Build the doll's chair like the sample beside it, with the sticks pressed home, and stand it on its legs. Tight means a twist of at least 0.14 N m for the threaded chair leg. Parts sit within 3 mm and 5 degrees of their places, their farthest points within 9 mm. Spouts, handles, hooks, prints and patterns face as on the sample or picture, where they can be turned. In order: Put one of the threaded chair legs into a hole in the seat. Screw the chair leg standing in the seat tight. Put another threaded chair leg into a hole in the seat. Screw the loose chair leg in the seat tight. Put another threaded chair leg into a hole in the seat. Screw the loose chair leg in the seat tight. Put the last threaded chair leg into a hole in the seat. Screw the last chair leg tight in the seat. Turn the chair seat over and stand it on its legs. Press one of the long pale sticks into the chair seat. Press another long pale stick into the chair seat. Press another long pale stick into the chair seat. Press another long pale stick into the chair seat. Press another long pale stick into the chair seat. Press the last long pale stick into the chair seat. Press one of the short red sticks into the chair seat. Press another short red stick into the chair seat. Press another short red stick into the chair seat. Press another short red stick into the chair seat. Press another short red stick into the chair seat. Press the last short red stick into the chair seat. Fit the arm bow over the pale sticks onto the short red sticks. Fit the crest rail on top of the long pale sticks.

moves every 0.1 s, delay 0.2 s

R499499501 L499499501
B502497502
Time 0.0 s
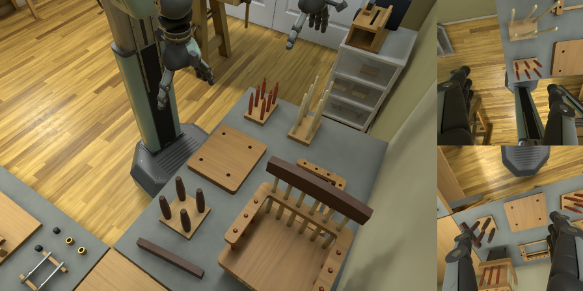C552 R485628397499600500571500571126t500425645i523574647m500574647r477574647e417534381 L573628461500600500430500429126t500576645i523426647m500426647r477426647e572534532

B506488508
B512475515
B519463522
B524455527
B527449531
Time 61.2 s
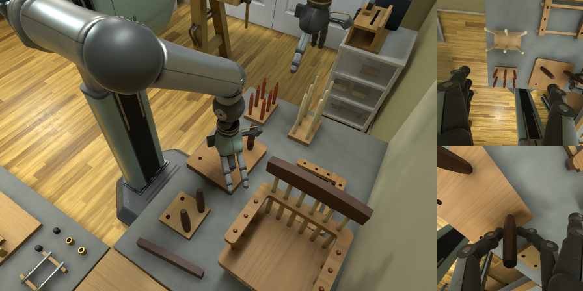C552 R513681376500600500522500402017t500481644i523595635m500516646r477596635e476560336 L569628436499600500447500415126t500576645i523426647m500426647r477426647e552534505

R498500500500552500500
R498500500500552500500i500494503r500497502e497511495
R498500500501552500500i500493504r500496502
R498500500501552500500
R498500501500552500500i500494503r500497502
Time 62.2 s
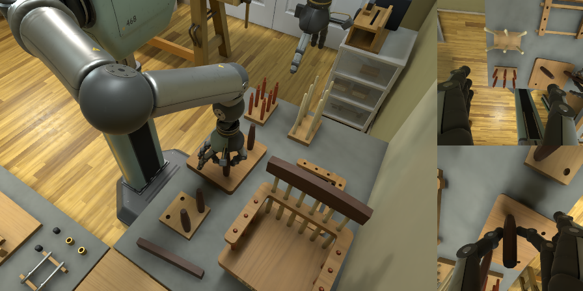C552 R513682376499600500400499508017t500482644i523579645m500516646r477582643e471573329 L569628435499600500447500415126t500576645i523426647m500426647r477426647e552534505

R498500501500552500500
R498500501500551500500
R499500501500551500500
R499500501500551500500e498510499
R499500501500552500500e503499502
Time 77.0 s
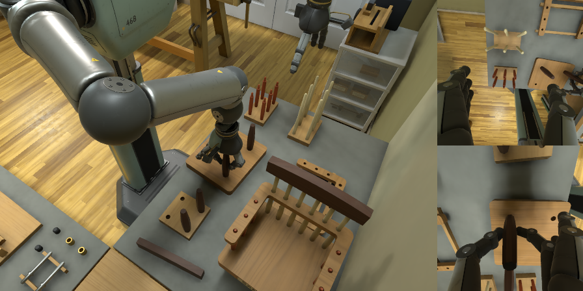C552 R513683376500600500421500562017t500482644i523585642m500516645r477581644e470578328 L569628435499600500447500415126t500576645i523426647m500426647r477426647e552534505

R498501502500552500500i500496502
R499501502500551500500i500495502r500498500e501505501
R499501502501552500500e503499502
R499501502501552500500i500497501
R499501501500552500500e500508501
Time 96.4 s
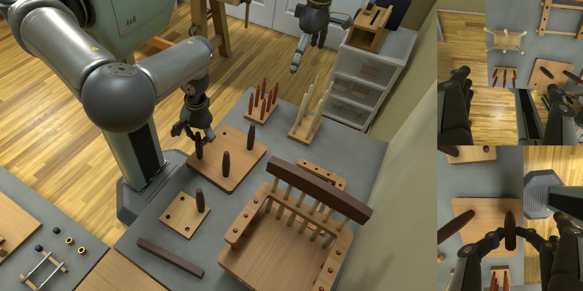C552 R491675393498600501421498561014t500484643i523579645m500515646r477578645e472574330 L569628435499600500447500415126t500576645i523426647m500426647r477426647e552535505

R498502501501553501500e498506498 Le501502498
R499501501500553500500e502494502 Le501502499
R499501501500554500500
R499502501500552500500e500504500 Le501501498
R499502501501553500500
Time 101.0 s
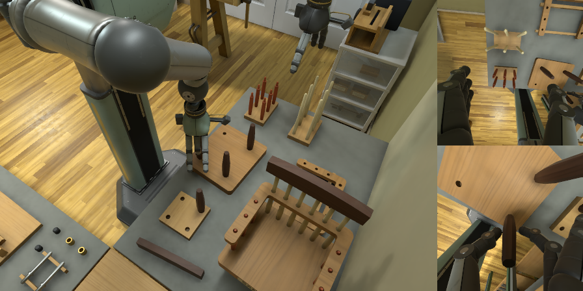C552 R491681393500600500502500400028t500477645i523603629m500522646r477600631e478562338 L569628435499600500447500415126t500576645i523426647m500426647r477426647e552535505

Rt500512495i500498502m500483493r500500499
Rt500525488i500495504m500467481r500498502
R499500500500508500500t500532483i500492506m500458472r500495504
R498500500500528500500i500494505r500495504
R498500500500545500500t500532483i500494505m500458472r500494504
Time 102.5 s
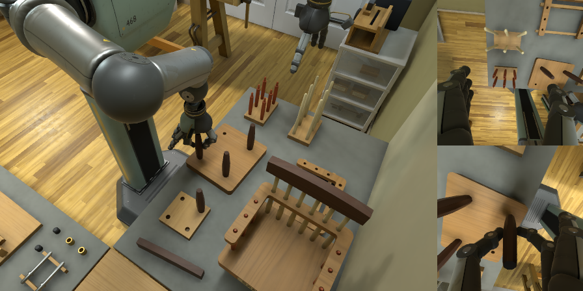C552 R491682393500600500403500525017t500482644i523585642m500517645r477585642e475572333 L569628436499600500447500415126t500576645i523426647m500426647r477426647e552535505

R498501501501552500500i500496502r500495502
R498501501500551500500i500501499
R499501501500551501500i500500499e500508500
R499501502501552501500i500498501
R499501501501552500500
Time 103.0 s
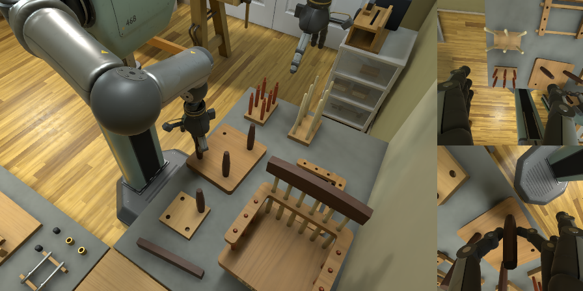C552 R491682393500600500458500591017t500482644i523582644m500517645r477579645e474576331 L569628435499600500447500415126t500576645i523426647m500426647r477426647e553535505

R499501501500552500500i500496502e498507497
R499501501500551500500
R499501501500553500500
R500501501500553500500e498508498
R500501501500551500500e503496502
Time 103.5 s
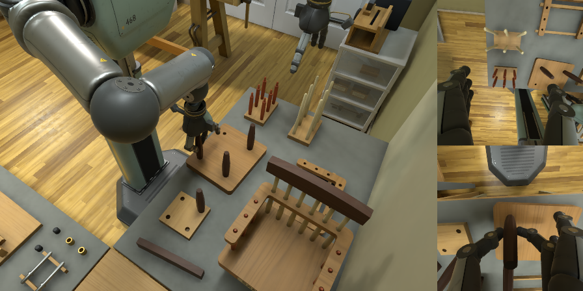C552 R491682393500600500560500580017t500482644i523579645m500517645r477578645e473580330 L569628435499600500447500415126t500576645i523426647m500426647r477426647e553535505

R500501500500552500500e503493502
R500501500500544500500t500520492m500471486
R500500500500524500500t500503499m500494499
Rt500499500m500500501
R499500500m500501500
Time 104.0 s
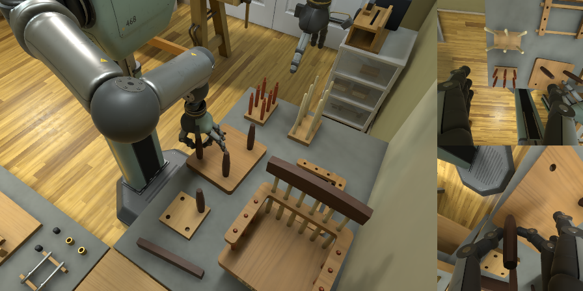C552 R492682393499600500600501509017t500482644i523578645m500517645r477578645e473580331 L569628436499600500447500415126t500576645i523426647m500426647r477426647e552535505

Rt500500499
Rm500500499
Rt500498499m500502499
Rt500497500
R499499501500492499500
R499499501500472499500i500504498m500501500r500504498e501494500
R499499500500455500500i500514492m500502501r500514492
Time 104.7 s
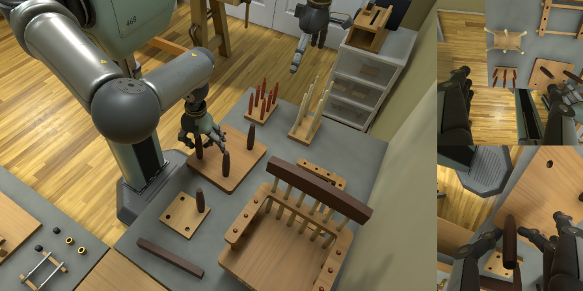C552 R492682393500600500600500504025t500477644i523578645m500521645r477578645e473581330 L569628435499600500447500415126t500576645i523426647m500426647r477426647e552535505

R499499500500448500500t500498501i500517490m500502501r500517490
R499500501500449500500i500513491m500502501r500516490e502492502 Le501502498
R498500501500449500500i500511491m500502501r500511492 Le499498497
R498499500500449499500i500508493r500507494
R498499500500448499500i500506496r500504496
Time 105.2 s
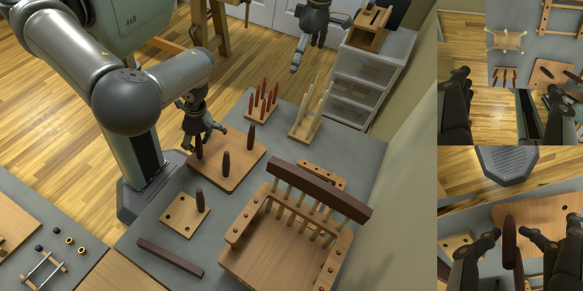C552 R492682393500600500569500572029t500476644i523594636m500522646r477595635e474577331 L569628435499600500447500415126t500576645i523426647m500426647r477426647e553535505

R498499500499448500500r500503498e504492504
R499499501499449500500i500501499
R499499500500449500500
R499499500500448500500e502491503
R499499500500448500500
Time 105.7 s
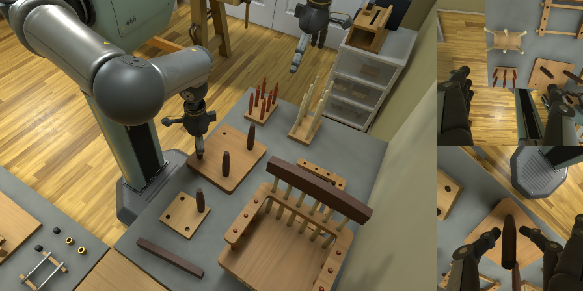C552 R491682393500600500470500595031t500475645i523602630m500524647r477603629e476573333 L569628436499600500447500415126t500576645i523426647m500426647r477426647e552534505

R498500499500448500500
R499499499500449499500e502491504
R499499500500449499500
R499499500500448500500
R499500499499448500500
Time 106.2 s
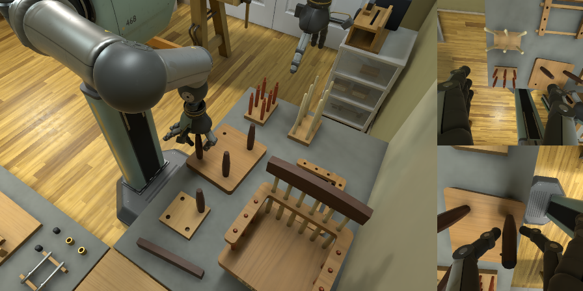C552 R491682393500600500404500528031t500475645i523602629m500524647r477603629e477568335 L569628435499600500447500415126t500576645i523426647m500426647r477426647e552534505

R499500500500449499500e503490505
R499499500500448499500
R499499500500448500500
R499499500500448500500e499500499
R500499500500448499500e498504498
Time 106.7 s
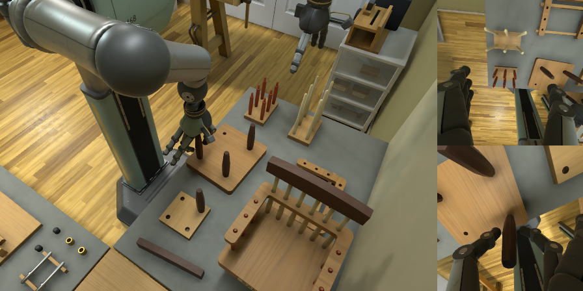C552 R491682393500600500424500435031t500475645i523602629m500524647r477603629e478563338 L569628435499600500447500415126t500576645i523426647m500426647r477426647e552534505

R499500500500448499500
R499500500499457500500t500502500m500497500
R499500500499477500500t500506500m500493500
R499500500500493500500t500509500m500490500
Rt500506500m500495500
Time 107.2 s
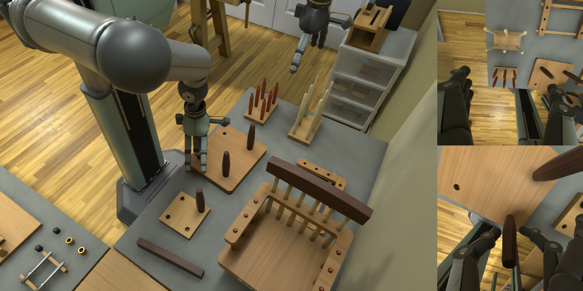C552 R491682393500600500501500400029t500476645i523602629m500522647r477603629e479562339 L569628435499600500447500415126t500576645i523426647m500426647r477426647e552534505

Rt500502499m500495498
Rt500514494i500498502m500476489r500498502
Rt500526487i500496504m500460476r500495504
R499499500500508500500t500532482i500494505m500455468r500492507
R498499500500528500500i500494505m500456469
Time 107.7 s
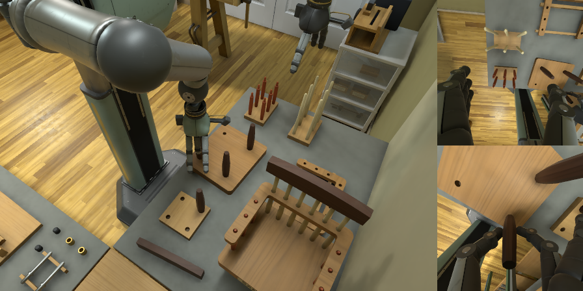C552 R491682393500600500503500400019t500480645i523602629m500517646r477602630e479562339 L569628435499600500447500415126t500576645i523426647m500426647r477426647e552534505

R498500500500545500500t500532482i500494505m500455469r500494505
R498500500500551500500i500493505r500494505
R498500501500552500500t500531483i500493505e498509496
R498500501501551500500i500493504
R498500501501552500500i500493504r500497502
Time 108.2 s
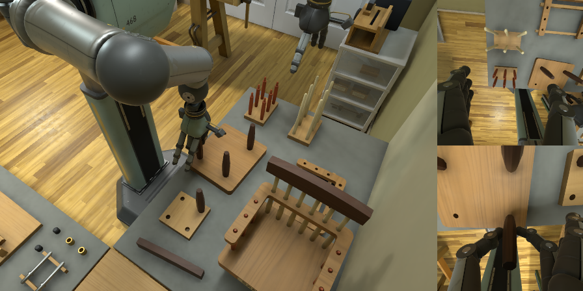C552 R491683393500600500448499415017t500481644i523593637m500516646r477592638e478566336 L569628436499600500447500415126t500576645i523426647m500426647r477426647e552534505

R498501501500552500500i500494504r500497502e497509495
R498501501500552500500i500493503
R499501501500552500500
R499501501500552500500e497510496
R499501501500551500500i500497501
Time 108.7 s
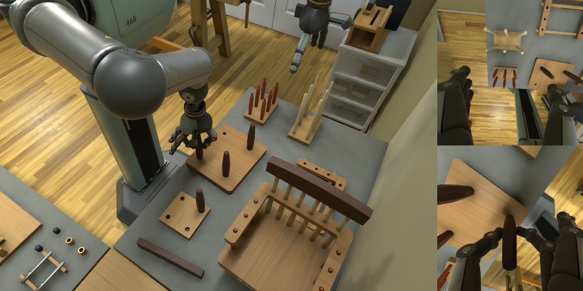C552 R491683393500600500400500506017t500481644i523581644m500516646r477587641e476571334 L569628435499600500447500415126t500576645i523426647m500426647r477426647e552534505

R499501501501552500500e497509497
R499501501501552500500
R499501501500552500500
R499501501500552500500e499507499
R499501501500552500500
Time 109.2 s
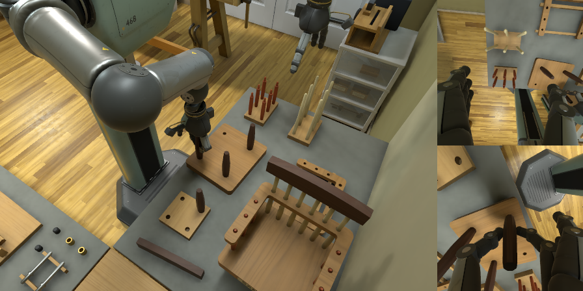C552 R491683393500600500449500586017t500481644i523578645m500516646r477587641e474575332 L569628435499600500447500415126t500576645i523426647m500426647r477426647e552534505

R499501501500551500500
R499501501500552500500
R499501500500552500500e498508499
R500501500500551500500
R500501500500552500500
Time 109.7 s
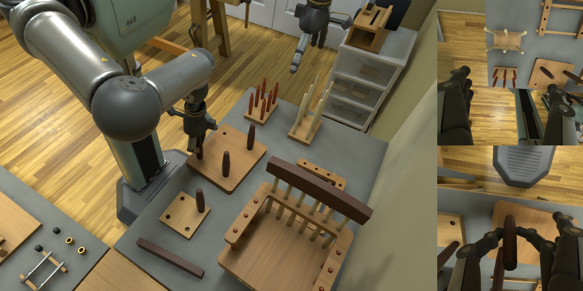C552 R492683393500600500544500590017t500481644i523578645m500516646r477587641e473580331 L569628435499600500447500415126t500576645i523426647m500426647r477426647e552534505

R499501500500552500500e497509498
R499501500500552500500e499503499
R499501500500543500500t500520492m500470485e503493502
R499500500500524500500t500503499m500494499
Rt500499500m500500501
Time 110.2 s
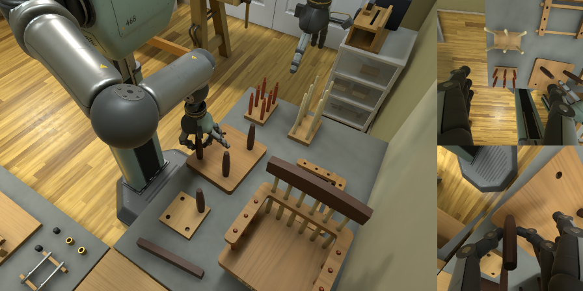C552 R492683393500600500597500524017t500481644i523578645m500516646r477587641e472583330 L569628435499600500447500415126t500576645i523426647m500426647r477426647e552534505

R499500500m500500499
Rt500500499m500500499
Rt500500499m500500499
Rt500496500i500502499m500503500r500501499
Rt500496500m500504500
hold
R499499500500490500500i500510495m500503500r500507495e501496501
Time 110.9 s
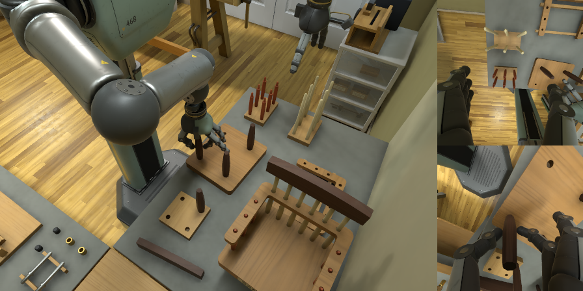C552 R492683393500600500600500503025t500477644i523578644m500520646r477587641e473581330 L569628435499600500447500415126t500576645i523426647m500426647r477426647e552534505

R499499501500470500500t500500501i500516491r500511492
R499499501500455499500t500500501r500511492e503491501
R499499500500449499500i500511492r500509493
R499499500500448500500t500499500i500509493
R499499500500448500500
